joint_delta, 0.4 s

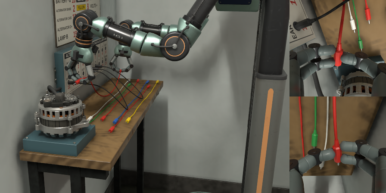R joints 24 2 72 0 -86 -14, 585 -259 76, 16 -3 -99, 96 23 15, 7, tips 0 -12 129, 12 11 130, -12 11 130. L joints 24 10 84 18 -97 -20, 586 274 159, 20 -13 -97, -91 34 -24, 7, tips 0 13 128, 12 -11 130, -12 -11 130. Torso joints 819. Base. Camera 81 1459 501, 20 -93 -30, -98 -22 1

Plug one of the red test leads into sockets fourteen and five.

R471524610593463405493t500516489i500486493m500486492 L510507595583429394493t500485490i500513493m500514492 B500500500
